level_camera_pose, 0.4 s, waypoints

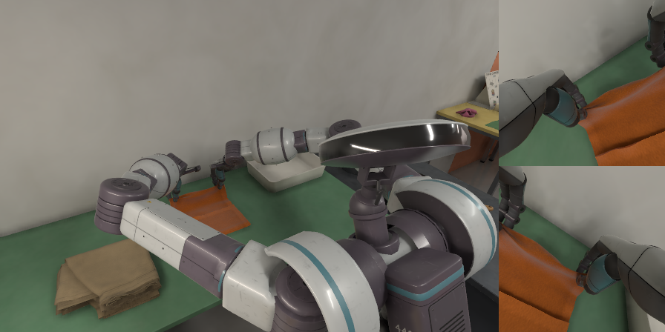R -119 882 1247, 1 100 -1, -52 2 86, 1, tips 23 50 151, 30 72 154, 6 72 154. L -309 882 1143, 2 100 -3, 52 -4 -86, 1, tips 22 -52 151, 30 -74 155, 5 -73 153. Base. Camera 962, 1 53 85, 100 -3 0
R470720562501600499448502586001t500500500i500500500m500500500 L423720536502600497552496414001t500500500i500500500m500500500 B500500500

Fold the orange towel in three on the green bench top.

R475713554501600498448502586000t503524490i499483492m501491495 L428713528503600497552496414000t503475488i499522491m501508496
